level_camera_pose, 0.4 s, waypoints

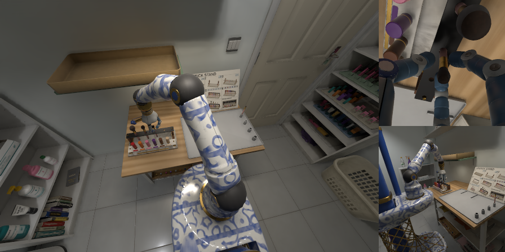R -223 647 462, 1 100 0, -2 0 100, 19, tips 0 -18 146, 15 9 146, -16 8 146. Base. Head -11 54. Camera 771, 0 80 59, 100 0 0
R444662366501600500498500600019t500500500i500500500m500500500 B500500500 E500500

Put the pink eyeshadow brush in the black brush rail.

R444626365501600500498500600024t500498500i502501500m499501500
